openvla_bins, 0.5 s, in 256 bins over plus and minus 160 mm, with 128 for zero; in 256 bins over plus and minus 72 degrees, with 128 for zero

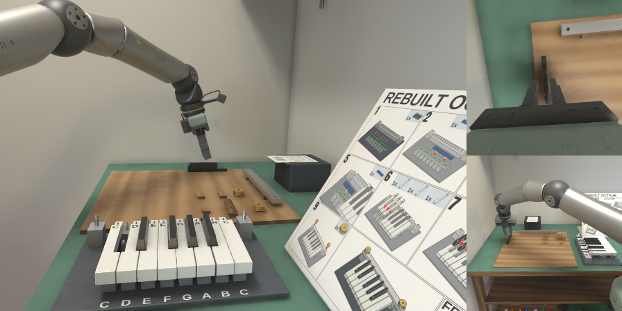R -79 -5 979, 25 93 26, 21 21 -95, 24. Base. Camera 262, 4 -98 -21

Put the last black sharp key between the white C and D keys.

128 141 130 128 128 128 55 128 128 128
